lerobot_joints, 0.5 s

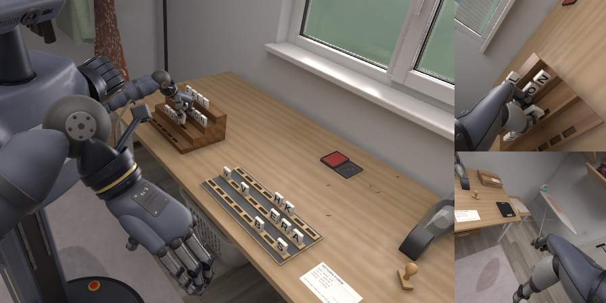R joints 102 50 -68 112 76 -98 58, 513 -203 1225, 0 0 -100, 100 0 0, 96, tips 15 -12 123, 21 106 124, 4 106 125, -13 107 122, -28 104 102. L joints -45 19 75 110 37 -69 4, 77 697 885, -15 11 -98, -54 -84 -2, 7, tips 15 -35 124, 23 -57 126, 6 -58 125, -10 -43 56, -22 -42 51. Torso joints 721. Base. Camera 680 -490 1646, -26 78 -58, 93 36 8
{"right_j1.pos": 101.9, "right_j2.pos": 50.5, "right_j3.pos": -67.6, "right_j4.pos": 112.3, "right_j5.pos": 76.4, "right_j6.pos": -98.2, "right_j7.pos": 57.8, "right_grip.pos": 100, "right_thumb_x.pos": 14.9, "right_thumb_y.pos": -12.0, "right_thumb_z.pos": 123.1, "right_index_x.pos": 21.1, "right_index_y.pos": 105.7, "right_index_z.pos": 124.2, "right_middle_x.pos": 3.9, "right_middle_y.pos": 106.3, "right_middle_z.pos": 125.3, "right_ring_x.pos": -12.5, "right_ring_y.pos": 106.7, "right_ring_z.pos": 121.6, "right_little_x.pos": -28.2, "right_little_y.pos": 104.4, "right_little_z.pos": 102.2, "left_j1.pos": -44.9, "left_j2.pos": 19.0, "left_j3.pos": 75.2, "left_j4.pos": 110.3, "left_j5.pos": 36.7, "left_j6.pos": -68.9, "left_j7.pos": 4.1, "left_grip.pos": 8, "left_thumb_x.pos": 14.8, "left_thumb_y.pos": -35.3, "left_thumb_z.pos": 124.4, "left_index_x.pos": 23.4, "left_index_y.pos": -57.3, "left_index_z.pos": 125.7, "left_middle_x.pos": 6.0, "left_middle_y.pos": -57.7, "left_middle_z.pos": 125.2, "left_ring_x.pos": -10.0, "left_ring_y.pos": -43.2, "left_ring_z.pos": 55.7, "left_little_x.pos": -21.9, "left_little_y.pos": -41.9, "left_little_z.pos": 50.9, "t1.pos": 720.6, "forward.pos": 0.0, "left.pos": 0.0, "turn_left.pos": 0.0}

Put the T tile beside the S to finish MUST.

{"right_j1.pos": 101.9, "right_j2.pos": 50.5, "right_j3.pos": -67.6, "right_j4.pos": 112.3, "right_j5.pos": 76.4, "right_j6.pos": -98.2, "right_j7.pos": 57.8, "right_grip.pos": 100, "right_thumb_x.pos": 14.9, "right_thumb_y.pos": -12.0, "right_thumb_z.pos": 123.1, "right_index_x.pos": 21.1, "right_index_y.pos": 105.6, "right_index_z.pos": 124.3, "right_middle_x.pos": 3.9, "right_middle_y.pos": 106.3, "right_middle_z.pos": 125.3, "right_ring_x.pos": -12.6, "right_ring_y.pos": 106.7, "right_ring_z.pos": 121.6, "right_little_x.pos": -28.2, "right_little_y.pos": 104.3, "right_little_z.pos": 102.2, "left_j1.pos": -44.5, "left_j2.pos": 18.6, "left_j3.pos": 74.6, "left_j4.pos": 109.8, "left_j5.pos": 36.0, "left_j6.pos": -68.0, "left_j7.pos": 3.9, "left_grip.pos": 0, "left_thumb_x.pos": 16.1, "left_thumb_y.pos": -49.7, "left_thumb_z.pos": 119.8, "left_index_x.pos": 21.9, "left_index_y.pos": -49.3, "left_index_z.pos": 122.9, "left_middle_x.pos": 5.6, "left_middle_y.pos": -50.9, "left_middle_z.pos": 122.2, "left_ring_x.pos": -10.1, "left_ring_y.pos": -43.5, "left_ring_z.pos": 55.6, "left_little_x.pos": -21.6, "left_little_y.pos": -41.9, "left_little_z.pos": 50.9, "t1.pos": 720.6, "forward.pos": -0.1, "left.pos": 0.2, "turn_left.pos": 0.0}
